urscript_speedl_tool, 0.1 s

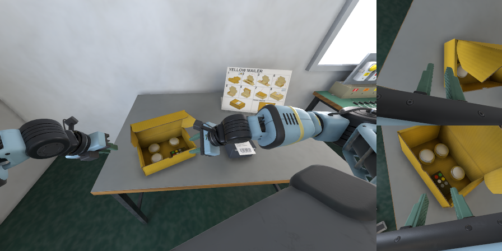R 18 407 329, -58 75 32, 1 -39 92, 42. L -302 396 302, 14 85 50, 93 -28 22, 22. Base. Head -22 42. Camera 552, 0 67 74, 100 0 0

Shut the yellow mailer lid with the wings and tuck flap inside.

speedl(in_tool([-0.108, 0.210, -0.100, -0.25, -0.22, 0.87]), a=5) # right
rq_move(166) # right
speedl(in_tool([-0.113, 0.107, -0.125, 0.62, 0.59, 0.60]), a=5) # left
rq_move(185) # left
set_base([0.000, 0.000, 0.00])
set_head([0.00, 0.00])
